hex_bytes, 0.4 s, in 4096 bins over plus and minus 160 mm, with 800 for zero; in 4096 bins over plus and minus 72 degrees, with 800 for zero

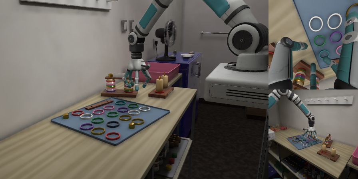R 14 328 1261, 1 100 0, -95 1 32, 62, tips 0 -39 141, 112 -36 130, 23 32 141, -23 31 141, -112 -36 130. Base. Camera 443, 0 27 96, 100 0 0

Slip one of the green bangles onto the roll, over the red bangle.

930867B1180C8037B49B4800800800800800800800800800800800800800800800800800800
